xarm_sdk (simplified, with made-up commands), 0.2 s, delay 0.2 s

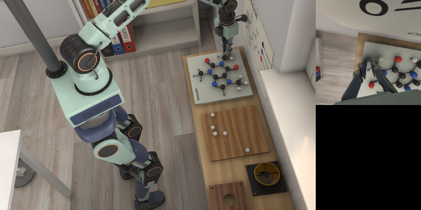R 649 39 46, 0 0 -100, 6 -100 0, 15. Base. Camera 30 -906 1260, 13 57 -81, 88 -44 -16
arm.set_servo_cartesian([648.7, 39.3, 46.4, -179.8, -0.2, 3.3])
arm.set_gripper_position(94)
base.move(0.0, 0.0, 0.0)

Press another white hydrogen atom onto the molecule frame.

arm.set_servo_cartesian([645.6, 39.4, 32.4, -179.9, -0.1, 3.3])
arm.set_gripper_position(1)
base.move(-0.1, -0.1, 0.0)
